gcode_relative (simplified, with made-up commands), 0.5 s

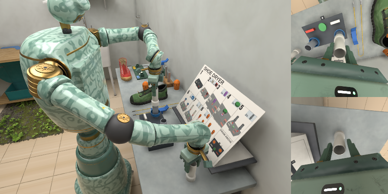R 574 -276 86, 0 1 -100, -82 -57 0, 47. L 406 79 239, -1 1 -100, 20 98 1, 34. Base. Camera 443 -743 772, -9 82 -57, 100 8 -5

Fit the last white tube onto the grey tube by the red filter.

T1 G91 G1 X0.2 Y0.1 Z0.3 A0.0 B0.0 C0.0 S26.6
T2 G91 G1 X-0.2 Y0.2 Z-19.1 A0.0 B0.0 C0.0 S24.1
